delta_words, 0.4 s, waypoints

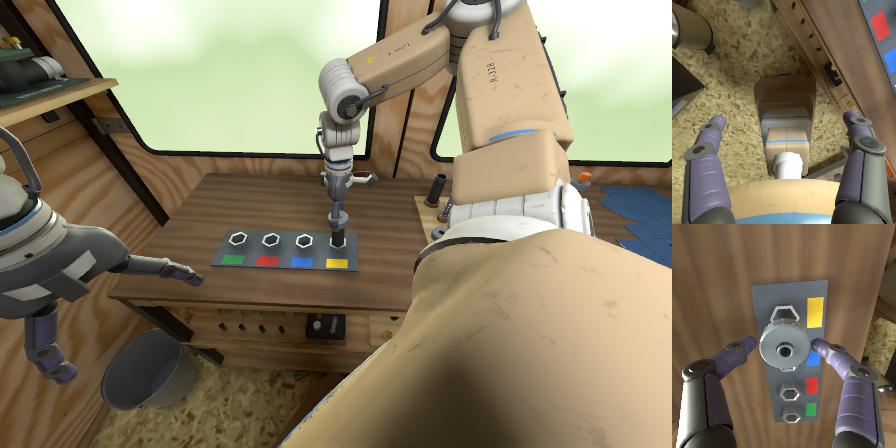R 6 411 430, 0 100 0, -16 0 -99, 60, tips 0 -39 146, 0 38 146. L -252 288 115, 0 100 0, 62 0 79, 126, tips 0 75 146, 0 -74 147. Base. Head -52 45. Camera 541, 0 71 70, 100 0 0

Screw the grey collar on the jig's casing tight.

R right 0 ccw 53 open 1t500500500i500500500 L right 0 B500500500 E505500
